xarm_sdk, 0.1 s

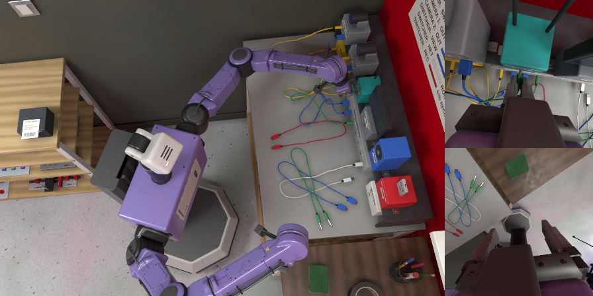R 488 -115 308, 0 0 -100, -1 -100 0, 94. L 581 562 151, 45 18 -88, 37 -93 0, 12. Base. Camera 423 -270 1528, -17 32 -93, 95 30 -7
right.set_servo_cartesian([488.0, -114.8, 308.2, -180.0, -0.3, -0.5])
right.set_gripper_position(850)
left.set_servo_cartesian([581.4, 562.3, 151.3, -179.9, -28.8, 21.9])
left.set_gripper_position(105)
base.move(0.0, 0.0, 0.0)

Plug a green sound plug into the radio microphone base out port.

right.set_servo_cartesian([486.3, -115.5, 309.2, -180.0, -0.4, -0.5])
left.set_servo_cartesian([593.2, 568.0, 151.1, -179.7, -29.2, 22.2])
left.set_gripper_position(0)
base.move(-0.2, 0.0, 0.0)
